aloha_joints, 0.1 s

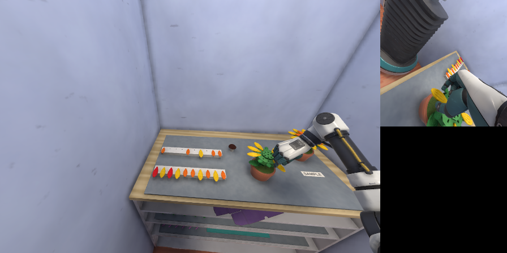R joints 31 65 83 103 -109 -90, 410 -491 170, 18 2 -98, -8 100 0, 18, tips 15 24 125, 15 70 126, 7 43 72, -10 41 65, -22 40 58. Torso joints 345. Base. Head -10 31. Camera 99 -22 626, 82 -14 -55, -17 -99 0
[0.535, 1.139, 1.444, 1.792, -1.900, -1.565, 0.19, 0.015, 0.024, 0.125, 0.015, 0.070, 0.126, 0.007, 0.043, 0.072, -0.010, 0.041, 0.065, -0.022, 0.040, 0.058, 0.345, 0.000, 0.000, 0.000, -0.172, 0.540]

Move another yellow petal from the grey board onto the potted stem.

[0.569, 1.136, 1.464, 1.796, -1.913, -1.524, 0.19, 0.015, 0.023, 0.125, 0.015, 0.071, 0.126, 0.007, 0.044, 0.073, -0.010, 0.040, 0.066, -0.021, 0.040, 0.059, 0.345, 0.000, 0.000, 0.000, -0.171, 0.540]
